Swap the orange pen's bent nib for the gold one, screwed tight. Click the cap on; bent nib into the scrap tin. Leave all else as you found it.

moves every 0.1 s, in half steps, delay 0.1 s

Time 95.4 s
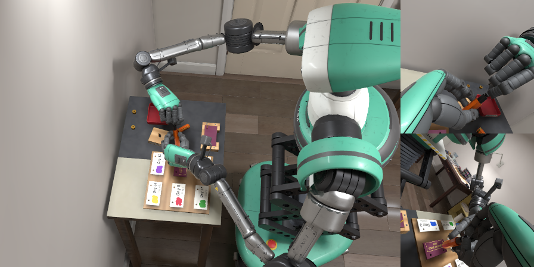C559 R490783428512588454564458436000t518536607i519553609m506545563r490543556l478542551e542750494 L491793422494547588600500507010t517468626i524442626m505444626r490457557l479461554e566776311

hold
Rt500510494i502490493
Rt500505497i501495497
Rt500499500i499500500
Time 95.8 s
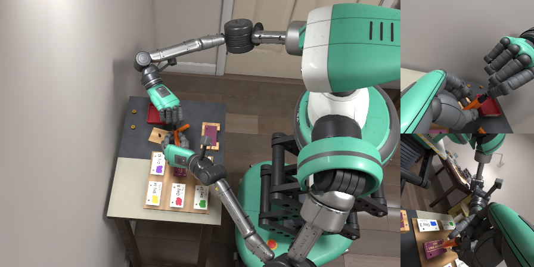C559 R490783428512588454564458436000t518536607i520553609m506545563r490543556l478542551e542750494 L491793422494547588600500507010t517468626i524442626m505444626r490457557l479461554e566776311

Ri499501500
Rt501498500i500502500
Rt501498500i500502500
Rt500497500i499503500
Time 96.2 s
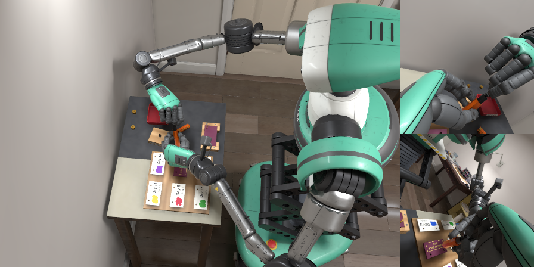C559 R490783428512588454564458436001t518533607i519555609m506545563r490543556l478542551e542750494 L491793422494547588600500507010t516469626i524442626m505444626r490457557l479461554e566776311

Rt499492500i498511499m500499505r500499502l500499501
Rt499494500i499510499m500498507r500498506l500498505
Rt499498499i499507499m500498507r500498504l500498504
Rm500500506r500497504l501499506
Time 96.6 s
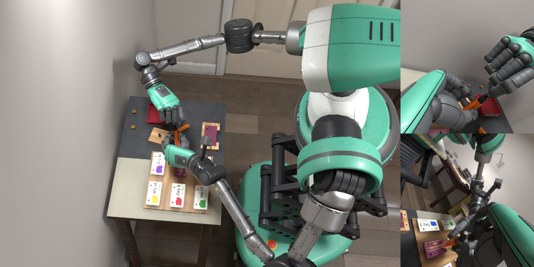C559 R490783428512588454564458436012t517527607i517565608m506543569r490541560l478540554e542750494 L491793422494547588600500507010t516469626i524442626m505444626r490457557l479461554e566776311

Rm500501504r500499505
Rm500501503l501500504
R500496502503512494500l500500502
R498492502506530483500r500500502
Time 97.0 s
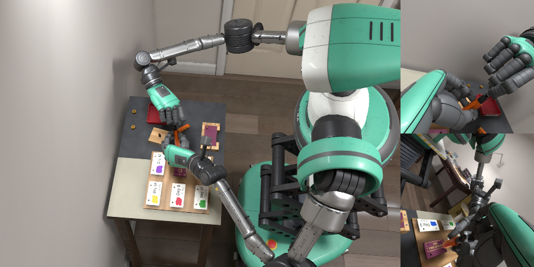C559 R490783428512588455562457434011t517528606i517566608m506543574r490540565l479539559e542750495 L491793422494547588600500507010t516469626i524442626m505444626r490457557l479461554e566776311

R499492504508556471500
R499498504511578460500
R499502504512592454500e566510584
R499502504512596452500
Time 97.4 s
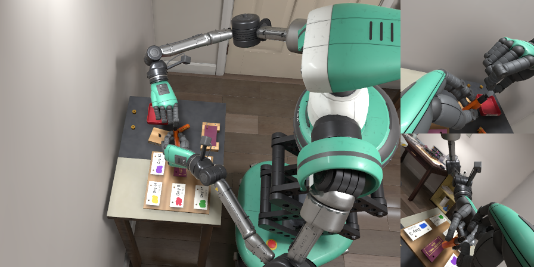C559 R489782429513589456500455411011t517528606i517566608m506543574r490540566l478539559e552753508 L491793422494547588600500507010t516469626i524442626m505444626r490457557l479461554e566776311

R499500504512596452500
R501502504510594452500e554462567
R503500504508588458500
R503500504509576462500
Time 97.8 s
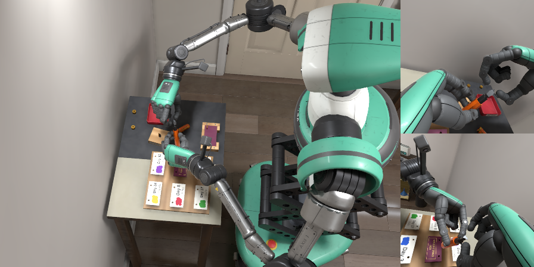C559 R489783430513588455440471426011t517528606i517566608m506543574r490540566l478539559e563746522 L491793422494547588600500507010t516469626i524442626m505444626r490457557l479461554e566776311

R502498502508566467500e507446523
R502500500508564467500
R504500499510564466500e496488501
R504500499509566464500e492524489
